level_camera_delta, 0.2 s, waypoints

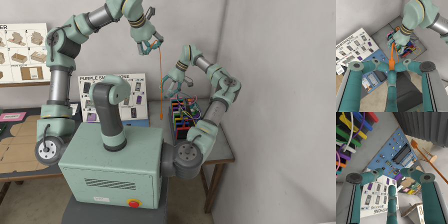R 3 675 923, -45 87 -21, -81 -50 -31, 43, tips 0 -30 147, 26 14 146, -26 15 146. L -64 397 853, 25 87 43, 97 -25 -6, 9, tips 0 14 133, 13 -8 132, -8 -4 130. Base. Camera 1002, 1 66 75, 100 -2 0

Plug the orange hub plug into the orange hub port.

R500500500500500500501t500500500i500500500m500501500 L500500500500500500491t500498498i497505497m499500500 B500500500
